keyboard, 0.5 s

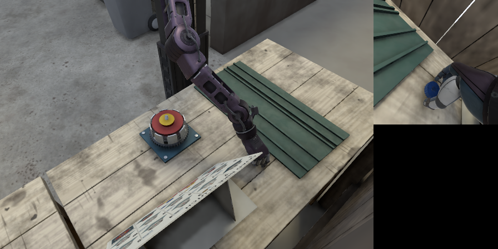R 198 776 458, 0 100 0, 63 0 -78, 31, tips 13 9 105, 13 70 105, 5 37 63, -8 34 56, -18 33 50. Base. Camera 792, -4 78 62, 100 5 0

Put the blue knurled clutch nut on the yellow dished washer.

> x11 thumb 0 7 0 index 0 -10 0
